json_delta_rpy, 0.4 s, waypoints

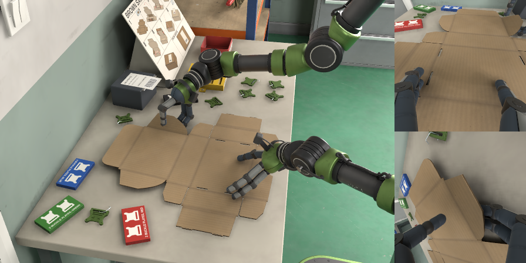R 672 -109 24, 32 48 -82, -37 -73 -57, 47, tips 0 -32 129, 12 31 131, -12 32 130. L 427 43 19, 79 7 -61, 5 -100 -5, 126, tips 0 75 145, 12 -74 147, -12 -76 146. Base. Camera 278 985 868, 21 -77 -60, -97 -26 -1

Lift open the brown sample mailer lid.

{"right": {"position": {"x": -29.8, "y": 28.4, "z": 10.1}, "rotation": {"roll": 7.2, "pitch": -11.2, "yaw": 14.5}, "grip": 0.36, "thumb": {"thumb_x": 0.0, "thumb_y": -0.2, "thumb_z": 0.1}, "index": {"index_x": 0.0, "index_y": -0.4, "index_z": -0.2}, "middle": {"middle_x": 0.0, "middle_y": -1.7, "middle_z": 0.2}}, "left": {"position": {"x": -3.8, "y": 1.3, "z": -17.1}, "rotation": {"roll": -0.5, "pitch": 1.8, "yaw": -0.1}, "thumb": {"thumb_x": 0.0, "thumb_y": 0.8, "thumb_z": -0.4}, "middle": {"middle_x": 0.0, "middle_y": 8.6, "middle_z": 4.0}}, "base": {"forward": 0.1, "left": 0.2, "turn_left": 0.0}}
